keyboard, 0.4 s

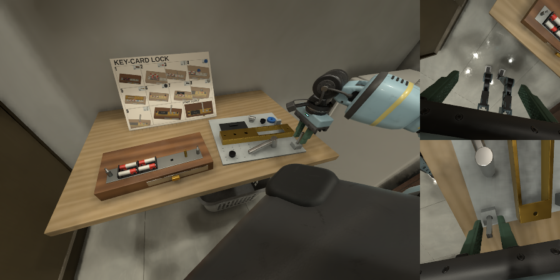R 345 390 429, 0 100 0, -18 0 98, 29. L -292 165 21, 0 100 0, 76 0 65, 110. Base. Head -40 43. Camera 448, 0 69 73, 100 0 0

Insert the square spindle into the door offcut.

R> s1 x29
